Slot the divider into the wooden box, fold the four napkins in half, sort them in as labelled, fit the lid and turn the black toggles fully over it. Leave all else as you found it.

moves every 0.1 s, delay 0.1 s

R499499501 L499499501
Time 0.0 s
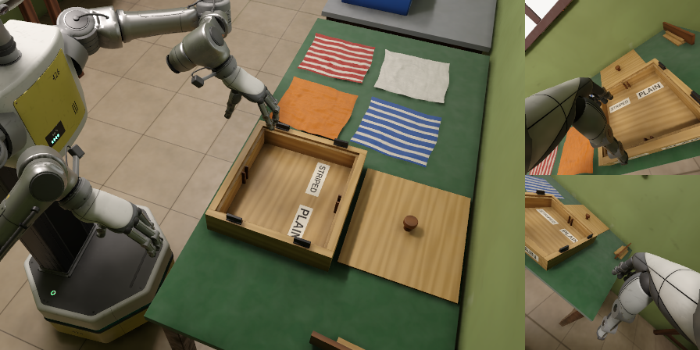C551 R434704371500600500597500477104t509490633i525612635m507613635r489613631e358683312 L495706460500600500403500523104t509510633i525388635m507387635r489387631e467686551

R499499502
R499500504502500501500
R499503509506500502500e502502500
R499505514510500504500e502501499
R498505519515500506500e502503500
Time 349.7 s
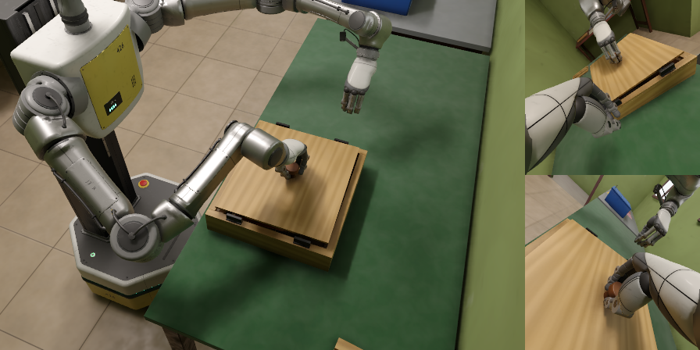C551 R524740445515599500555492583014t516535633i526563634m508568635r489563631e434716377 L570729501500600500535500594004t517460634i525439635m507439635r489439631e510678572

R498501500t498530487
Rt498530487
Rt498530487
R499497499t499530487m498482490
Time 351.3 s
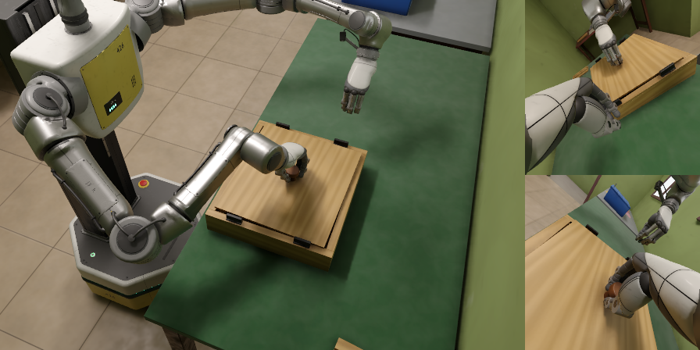C551 R524743445516599500556491582014t516535633i525564634m507568635r489563631e433718377 L570729501500600500535500594004t517460634i525439635m507439635r489439631e510678572

Rt498530487
Rt498530487
Rt498530487
R499498500t498530487
R499499500t498530487
Rt498530487
R498500500501499500500t498530487
R498501500t498529487
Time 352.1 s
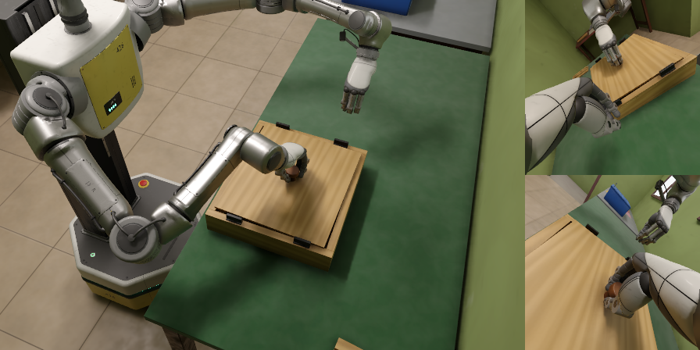C551 R524743445516599500556491583014t516535633i525564634m507568635r489563631e433718377 L569729501500600500535500594004t517460634i525439635m507439635r489439631e510678572

Rt498529488m499481490
R498501500500499499500t498529488
Rt498529488
Rt498529488
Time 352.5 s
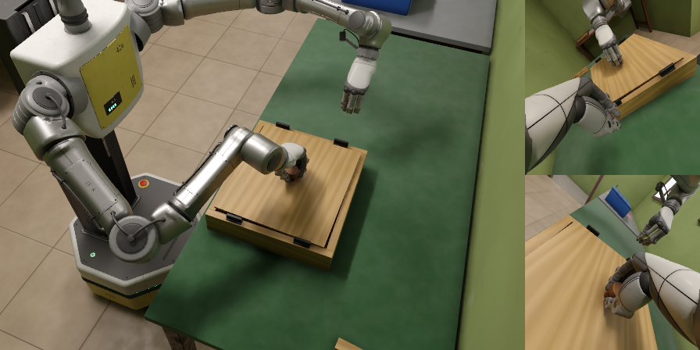C551 R524743445516599500555491583014t516536633i525564634m508568635r489563631e433718377 L569729501500600500535500594004t517460634i525439635m507439635r489439631e510678572

R499501499500499500500t498529488m498482490
Rt498529488
Rt498529488
R499501499501499499500t497529488m499481490
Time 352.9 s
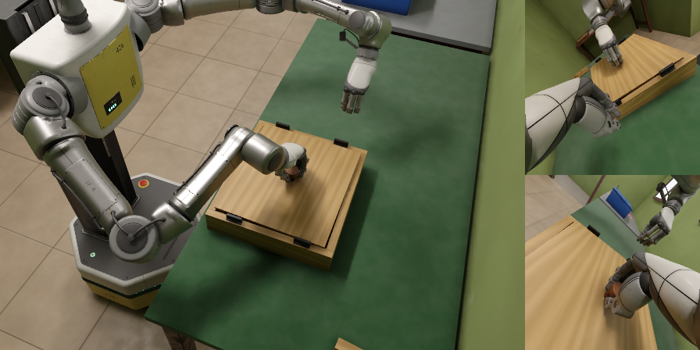C551 R524743445516599500554491584014t516536633i525564634m507568635r489563631e433718377 L569729501500600500535500594004t517460634i525439635m507439635r489439631e510678572

Rt497529488
R499501500500499500500t497529488
Rt497529488
Rt497529488
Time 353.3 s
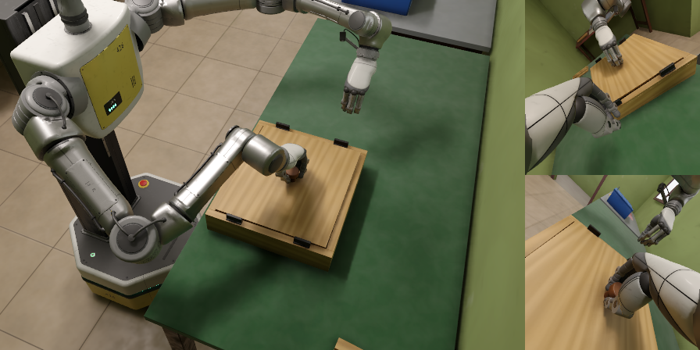C551 R524744445516599501553491585014t516535633i525563634m508568635r489563631e433718377 L570729501500600500535500594004t517460634i525439635m507439635r489439631e510678572

Rt497530488
Rt497530488
Rt497530488
Rt497530488
R498498500t497530488
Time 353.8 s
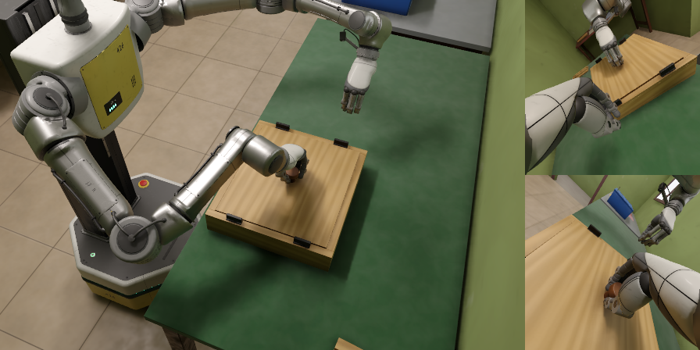C551 R524744445516599501553491585014t516535633i525563634m508568635r489563631e433718377 L570729501500600500535500594004t517460634i525439635m507439635r489439631e510678572

R498499500t497530488
R498499500t497530488
R499499500t497530488
R499500500t497530488
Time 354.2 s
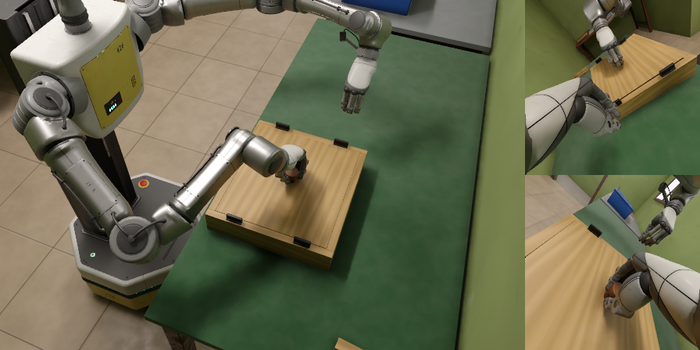C551 R524745445516599501553491585014t516535633i525563634m508568635r489563631e432719377 L570729501500600500535500594004t517460634i525439635m507439635r489439631e510678572

R498500500t497530488
R498500500t497530488
Rt497530488
Rt497530488
R499500499t497530488i498486494
Rt497530488
Rt497530488
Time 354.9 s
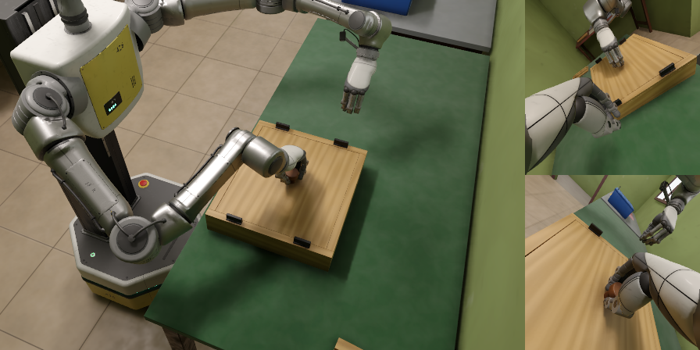C551 R524746445516599501553491585014t516535633i525563634m508568635r489563631e432719377 L569729501500600500535500594004t517460634i525439635m507439635r489439631e510678572

Rt497530488
Rt497530488
R499501500t497521492i498490496m498487493
Rt499506498i499497499m499496498
R499500500t500499500i500501500m501500500
R499499500m501500500r500501500
R499498500t500499500i500501500m501501500r500502500
Rt500499500r500502500
Rt500497500i500503500m500503500r500504500
Rt499493500i500509500m499507500r500509500
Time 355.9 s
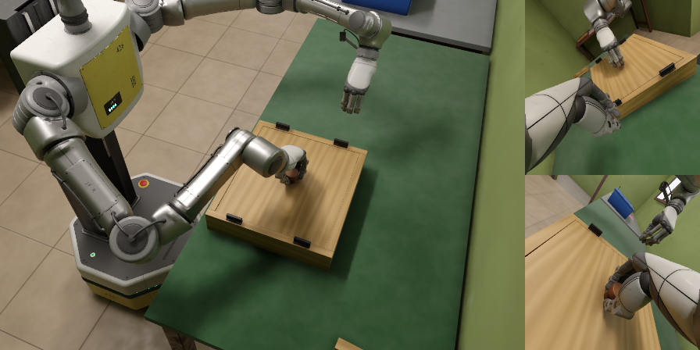C551 R524746445516599501553491585019t516532633i525566635m508571635r489564631e432719377 L570729501500600500535500594004t517460634i525439635m507439635r489439631e510678572

Rt498489500i500513500m499510500r500515500
Rt498489501i500514501m499511500r500515500
Rt498490501i500511501m499509500r500512500
Rt499491500r500507500
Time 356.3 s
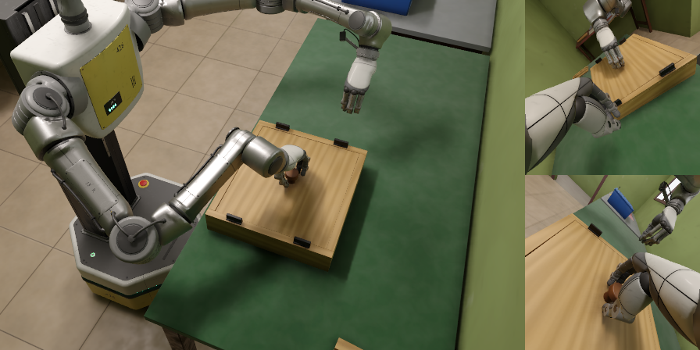C551 R524745445516599501553491585041t514523633i525579635m507581635r489579631e432719377 L570729501500600500535500594004t517460634i525439635m507439635r489439631e510678572

Rt499492500m500502500
hold
hold
hold
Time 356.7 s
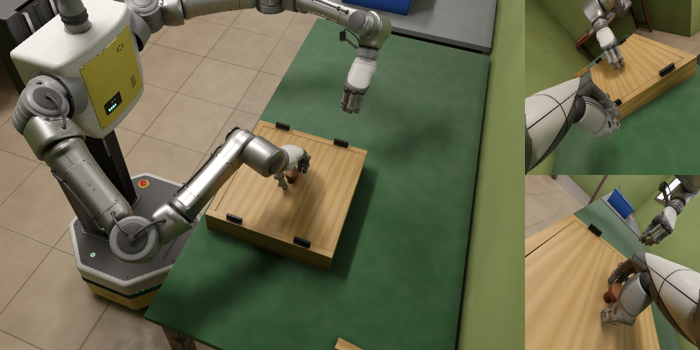C551 R524745445516599501553491585055t513515634i525585636m507586635r489586631e432719377 L570729501500600500535500594004t517460634i525439635m507439635r489439631e510678572

hold
R499497499 L498499499t499504500i500496500m500496500r500496500
R499493499t500498501 Lt499507500i500493500m500493500r500492500
R499487500t500501500 L497499497t498510500i500490500m500490500r500490500
R498482500t500503500 L497499496t498510500i500490500m500490500r500490500
R499478495500498501500 L496500493i500493500
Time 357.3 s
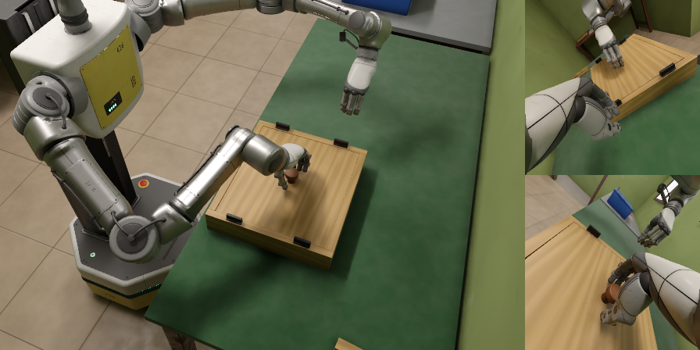C551 R524743445516599501553491585056t512513634i525585636m507586635r489586631e433717377 L569729500500600500535500594018t516466634i525433635m507432635r489431631e510678572

R500477489500497503500 L495500490
R501483481500496504500t500501500 L494501488
R500490475499495505500 L493502488
R500495472499495505500 L493502489
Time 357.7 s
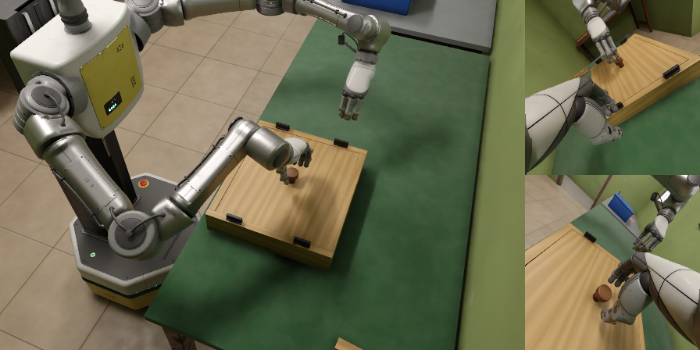C551 R524735440513599501549493587054t513515634i525585636m507586635r489586631e434711375 L568730496500600500535500594031t515473634i525426635m507426635r489425631e510678570

R500497472500495504500 L494501489
R500500471500496504500 L494501490500501500500
R500499469499496503500 L494501490
R501498468499497503500 L495501489
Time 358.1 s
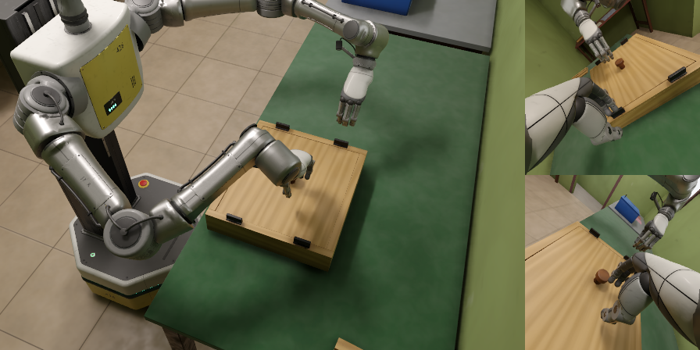C551 R524734428506600501543496590054t513516634i525585636m507586635r489586631e434706373 L566731492500600500536500593031t515473634i525426635m507426635r489425631e510679569

R501499469499497503500 L495501490500501500500
R500500469499497503500 L494501491
R500499470499498502500 L494501491
R500498470500499501500 L494502490
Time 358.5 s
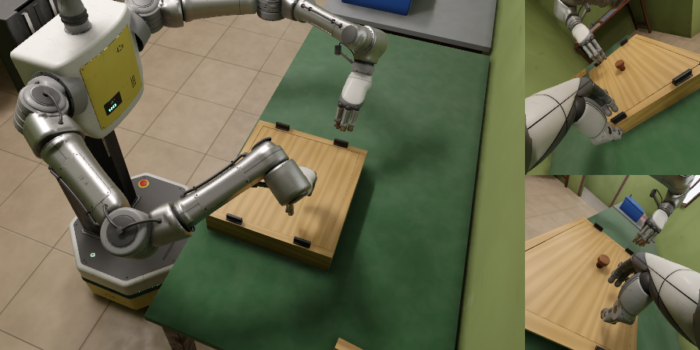C551 R525734414501600501539499592054t513516634i525585636m507586635r489586631e434703372 L564732487500600500537500593031t515473634i525426635m507426635r489425631e511680566

R501499471500499501500 L495503490e502501489
R501503473 L495506490e502503489
R502506476 L495508491e502504490
R502509480 L495510493
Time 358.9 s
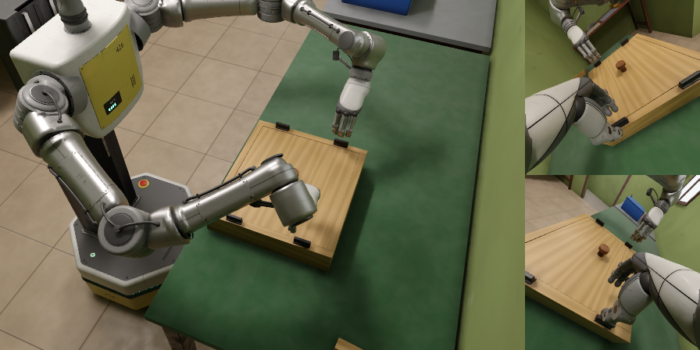C551 R525734402500600501537499593054t513516634i525585636m507586635r489586631e434701371 L562734483500600500537500593031t515473634i525426635m507426635r489425631e511680564

R501509485 L496508495
R500508490 L497506497
R500504494 L498503498
R499501498 L498501499
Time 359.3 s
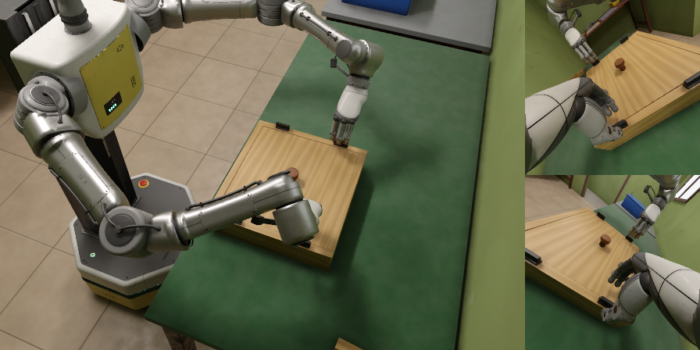C551 R526738394500600501537499593054t513516634i525585636m507586635r489586631e434701372 L561738480500600500537500593031t515473634i525426635m507426635r489425631e511682563

hold
hold
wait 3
L499499501
hold
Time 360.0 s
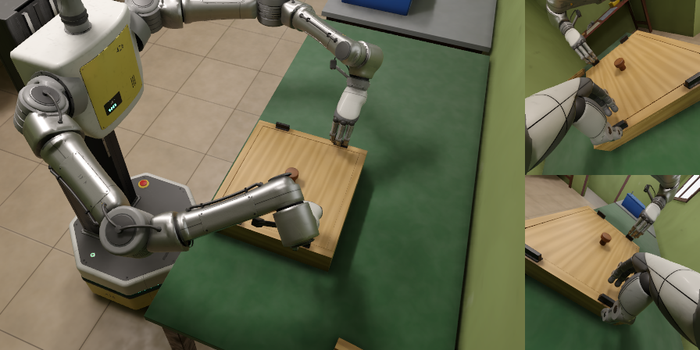C551 R527739394500600501537500593054t513516634i525585636m507586635r489586631e434701372 L561739480500600500537500593031t515473634i525426635m507426635r489425631e511683563

L499499501
R499499500 L499499501
hold
Rt500502500i500498500m500499500r500498500
R499501501t501505500i500494500m500495500r500495500 L499501500
R499503501t501508500i500491500m500492500r500492500 L499503500
R499506501t502510500i500494500m500490500r500495500 L499506501500501500500
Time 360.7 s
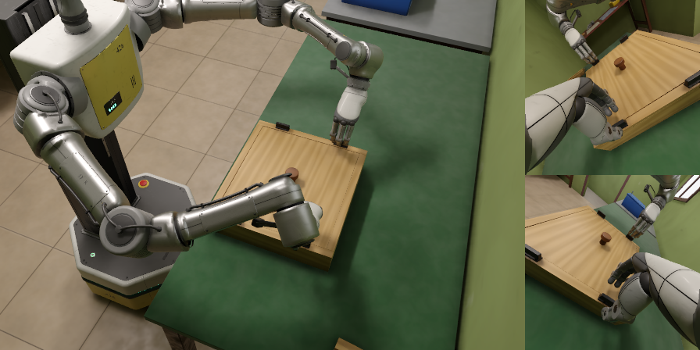C551 R527739394500600501537500593047t513519634i525581636m507583635r489583631e434702372 L561739480500600500537500593031t515473634i525426635m507426635r489425631e511683563

R499508501t501504500i500495500m500495500r500495500 L499509501
R499510502499500500500t501503500m500496500r500495500 L498511501
R499510502t500503499i499497499m500499500 L498510501
R499507501t501514497i499492498m500496499 L499507500
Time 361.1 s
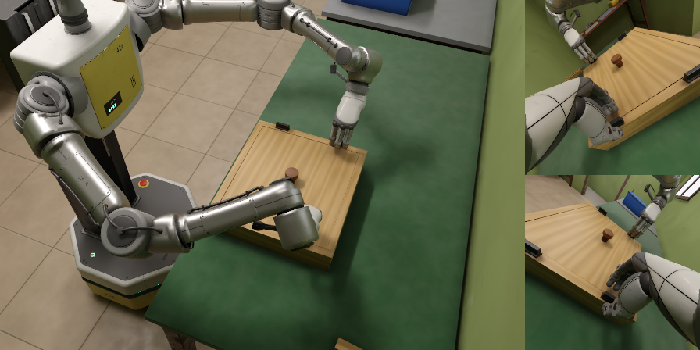C551 R527744394500600500537500593033t515526634i525574636m507575635r489575631e434703372 L561744480500600500538500593031t515473634i525426635m507426635r489425631e511685562

R499504500t500501500i499500500m500499500 L499504500
Rt500504500i500498500m500498500
R498500501t499494502i501504501m500501501
hold
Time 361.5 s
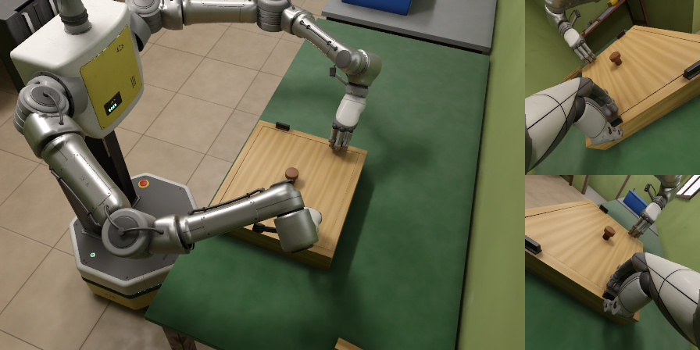C551 R527745394500600500537500593024t516532633i524571635m507573635r489574631e434705373 L561746480500600500538500593031t515473634i525426635m507426635r489425631e511687562

hold
Rt500502500i500499500m500498500r500498500 Lt501497500i500502500m500501500r500501500
Rt501506500i500495500m500495500r500495500 Lt501494500i500505500m500505500r500504500
Rt501506500m500495500r500495500 Lt501494500i500505500
Rt501505500i500495500m500495500r500495500 Lt501495500i500505500m500505500r500504500
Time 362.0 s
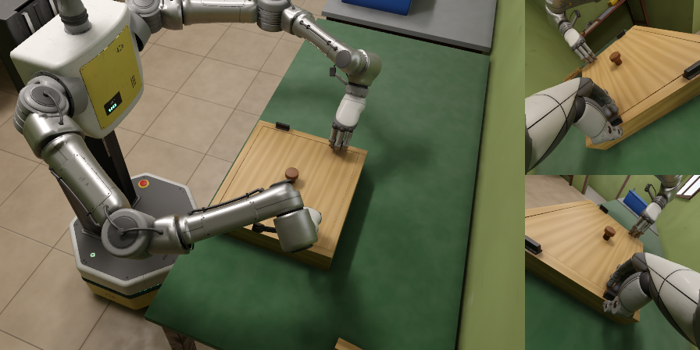C551 R527746394500600500537500593025t515531634i525572635m507571636r489572631e434705372 L561745480500600500538500593026t515470634i525428635m507427635r489426631e511686562

Rt501505500i500495500m500494500r500495500 Lt501496500i500505500m500505500r500504500
Rt501505500i500495500m500494500r500495500 Lt501496500i500505500m500505500r500504500
Rt501505500i500495500m500494500r500495500 Lt501496500i500505500m500505500r500504500
Rt501505500i500495500m500494500r500495500 Lt501496500i500505500m500505500r500504500
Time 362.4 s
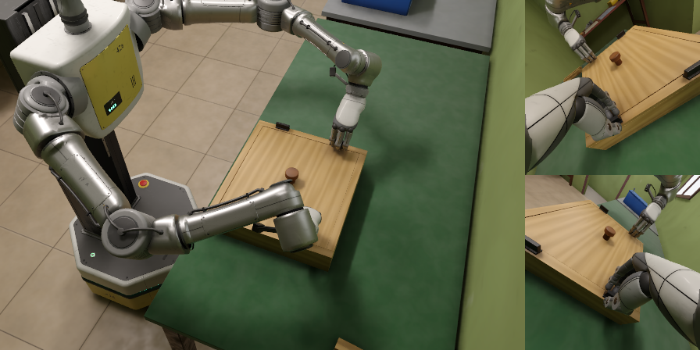C551 R527746394500600500537500593011t516537635i525565635m507564636r489565631e434705372 L561745480500600500538500593013t516464634i525435636m507434635r489432631e511686562

Rt500500499i500495500m500499500r500495500 Lt501496500i500506500m500505500r500504500
Rt500499500i500494500r500495500 Lt501496500i500506500m500505500r500504500
Rt501510497i499496498m500495498r500498499 Lt500499499i500502499m500500499r500505500
Rt501512497r500498499 Lt502484494i498509496m499504498r500507500
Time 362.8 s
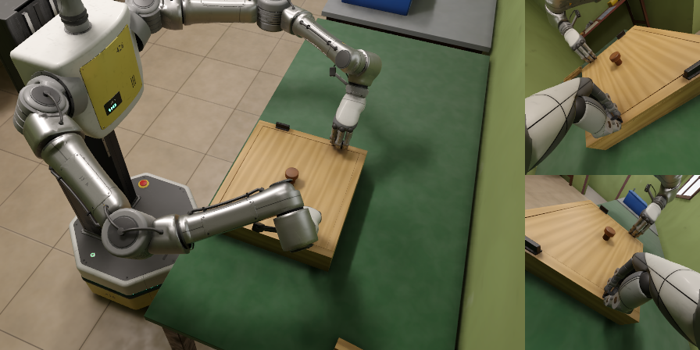C551 R527745394500600500537500593007t516538635i526560636m507562636r489560632e434705373 L561745480500600500538500593005t517461635i525439636m507439636r489437631e511686562

Rt501512497i498496498 Lt504469486i497517492m499508496r500506500
Rt501512496i499495498 Lt505461479i496523489m499512494r500506497
Rt501513496m499495498 Lt505462479r500508496
Rt501514496i499494498 Lt505462479m500512494
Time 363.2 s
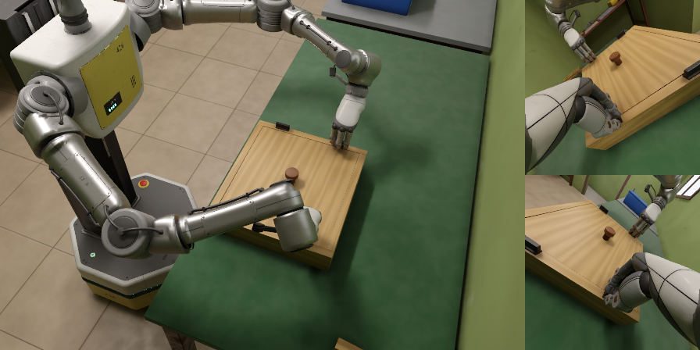C551 R527745394500600500537500593004t517540634i525560635m507561636r489560632e434705373 L561746480500600500538500593002t517459634i524441635m506440635r488440632e511687562

Rt501515495m499494498r500497499 Lt505462480i497523489r501507497
Rt502516494i499493497 Lt505462480
R499500500t502517494i499492497m500494498 Lt504462480
Rt502518493m500494497r500496498 L499499500500499499500t504462480
R499500500500504500500t502519493i498491497m500493497 L499499500500496499500t504462480
R499500501500509500500t502520492 L498499500500492500500t504462480i497522489
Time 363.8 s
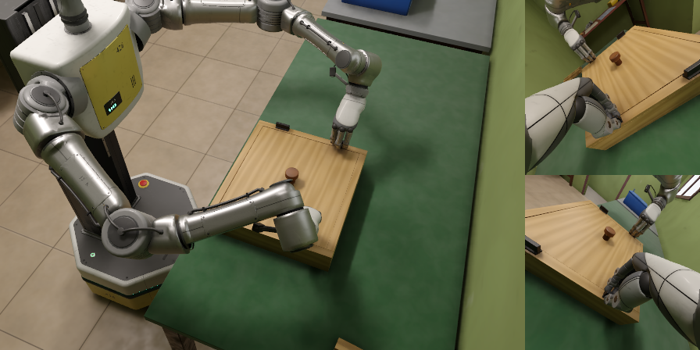C551 R527745394500600500537500593003t517540634i525560635m507560636r489560632e434705373 L561746480500600500538500593002t517459634i524441635m507440635r489440631e511687562

R499500501500512500500t502522492i498491496 L498499499500488500500t504462479
R499500501500513500500t502523491 L498499499500487500500t504462480
R499500501500512500500t502525490m499492497e493501495 L498499499500487500500t504461479i496520490e499495508
R500500501500510500500t503526489 L498499499500489500500t505461479i496518491r499510496
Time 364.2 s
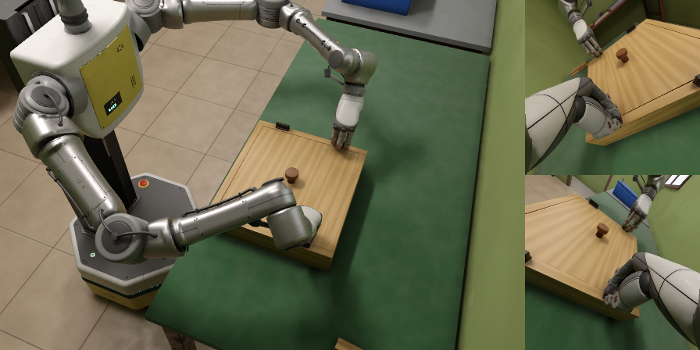C551 R527745394500600500551500586003t517539635i524557634m507560636r489562632e430707370 L561746480500600500524500597002t517460634i525443635m507439635r489438632e511686567

R500500501500507500500t503528488m499491496r500492497 L498499499500493500500t505460479r499511495
Rt503529488 Lt505460479i495515493
Rt503531487 Lt505460479
Rt503532486m498490495r500491496 Lt505459479
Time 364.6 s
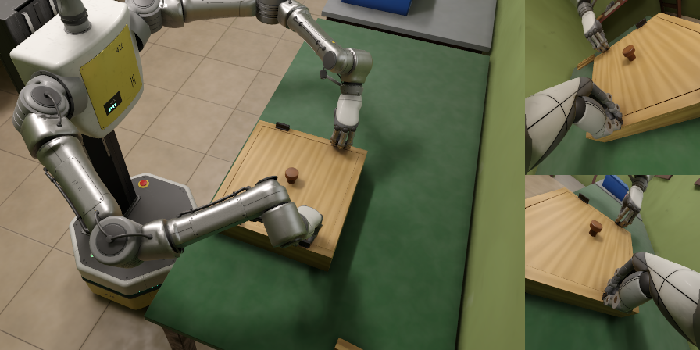C551 R527745395500600500558500581004t516538635i524556634m508560636r489564632e428706368 L561745480500600500515500599003t517461634i526445634m508439636r489436632e510684569

R499500500500502500500t504533485i499493497 L499499500500498500500t506457476i500518491m498513493
R499500501500506500500t504534485 L499499499500494500500t506455475i501520490m498514493
R500500501500510500500t504535484m499489494 L499499499500490499500t506455474
R500500501500513500500t504536483i498493497m499488494 L498499499500487499500t506455474i498517491m499515492
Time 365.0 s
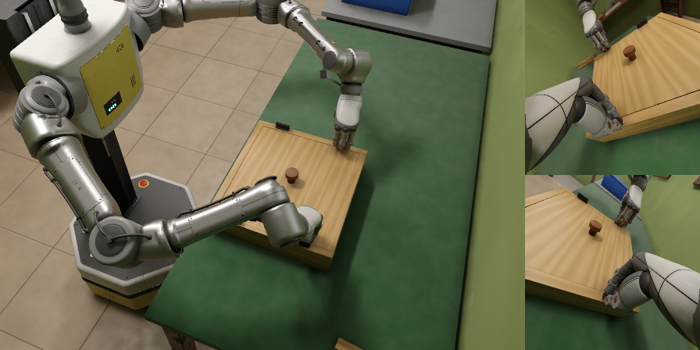C551 R527745395500600500560500580004t516538635i524556633m506561636r489564632e428707368 L561745479500600500512500599003t517461634i523444634m506439636r489436632e510684569

R500500502500514500500t504537483m499487494 L498500499500486500500t506454474i498516492r500513494
R500500502500514500500t505538481r499488495 L498500499500486500500t506454474i497514493
R500501502500512500500t505540481m499486493 L498500499500487500500t506453474i497511495
R500501501500509500500t505542479m499485492 Lt506453473i499512494
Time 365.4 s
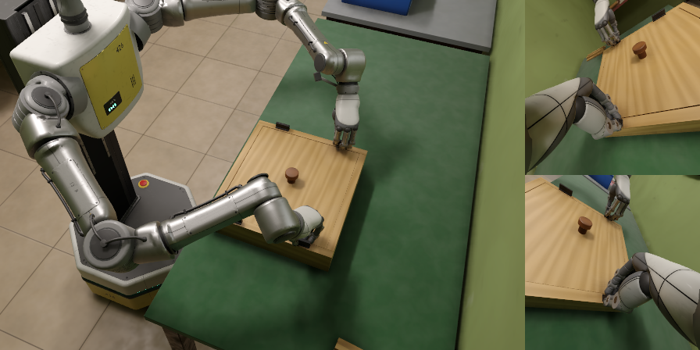C551 R527745395500600500572500569005t516537635i523554633m506563637r489568633e425708366 L561745479500600500497500600005t516463635i523447633m506437636r489432633e509682573

Rt505543479 Lt506452473
Rt506544478m499484492 L499500499500496500500t506452474i498509496m499517491r499516493
Rt506545477r500485494 Lt506452473i498508496
Rt506545476m499483491 Lt507452473
R499501502500502500500t504536485i500496499m499487494r500489496 L498500499500497500500t504462483i499506497m499513493r499511496
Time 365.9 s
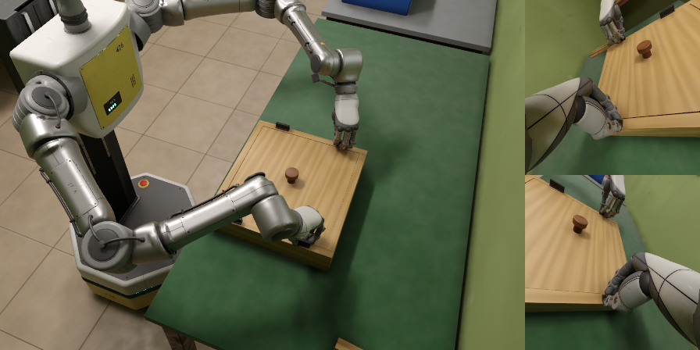C551 R528745395500600499575500566006t516536635i523553633m506563637r489569633e424708366 L561745479500600500492500600005t516464635i524447633m507437636r490431633e509682574

R499501501500497500500t501513496i500499499m500495498r499496499 L498500500500503500500t501486496i499502499m500505498r500504499
R498501501500491500500t500499500i500501500m500501500r499500500 L498500501500510500500t500501500i499500500m500499500r500500501
R498501500500485500500r500501500 L498500501500515500500i499500500r500499500
R498500500500482500500t500499500m500502500r500502500 L499500502500518500500t500501500i500500499e504505481
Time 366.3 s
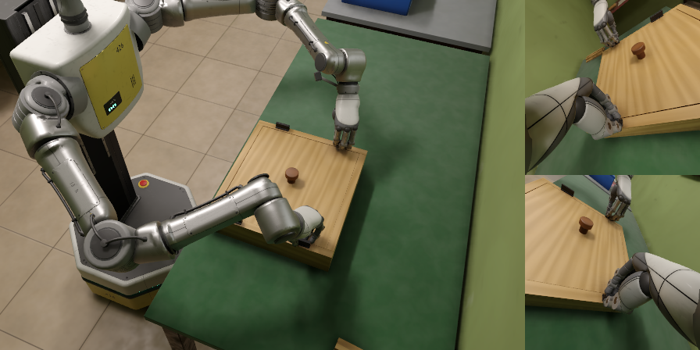C551 R527745395500600499567500574008t516535635i524555633m506563636r488569633e425708367 L561745479501600500503500600007t516465635i524445634m507437636r490431633e509683573

R498499499500482500500t500499500i500500499m500502500r500502500 L500499502500518500500t500501499i500500499m500498500r500498500
R498499499500485501500t499497500i500502499m500504500r500504500e516492511 L499499502500515500500t500503500i500499499m500496500r500496500
R499498499500491500500t499494499i500508500m500506500r500505499 L499498502500509500500t499505500i500493501m500494500r500494499
Rt499494499i500514501m500507499r500506499 Lt499505500i500486501m500493500r500493499
